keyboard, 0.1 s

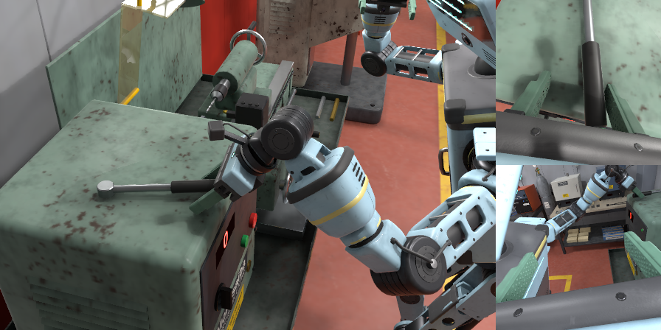R 356 476 1267, -16 13 -98, -99 -4 15, 110. L -67 608 716, -67 73 14, 20 -1 98, 67. Camera 1874, 1 60 80, 100 -2 0

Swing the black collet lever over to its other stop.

L> a1 s11 e1 x1
